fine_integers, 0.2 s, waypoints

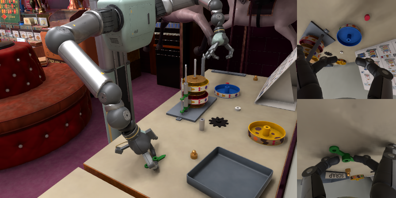R 539 -512 806, 32 37 -87, -66 75 8, 31, tips 0 -25 129, 23 99 132, 0 24 131, -23 103 129. L 514 231 981, 32 -39 -86, 68 73 -8, 42, tips 0 31 129, 23 -102 129, 0 -29 130, -23 -99 132. Base. Camera 942 -1075 1385, -54 73 -43, 82 57 -6
53941,-51225,80552,-9155,25151,3358,3109,0,-2524,12870,2303,9896,13242,0,2355,13070,-2303,10276,12879,51403,23103,98145,9486,24807,-3612,4152,0,3051,12883,2303,-10244,12912,0,-2871,13036,-2303,-9886,13247,0,0,0

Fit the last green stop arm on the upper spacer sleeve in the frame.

53971,-51261,80473,-9182,25120,3306,2392,0,-2024,12870,2303,10340,12781,0,1855,13070,-2303,10267,12889,51419,23092,98143,9484,24806,-3620,4153,0,3088,12869,2303,-10216,12913,0,-2965,13042,-2303,-10286,12866,6,-6,-3
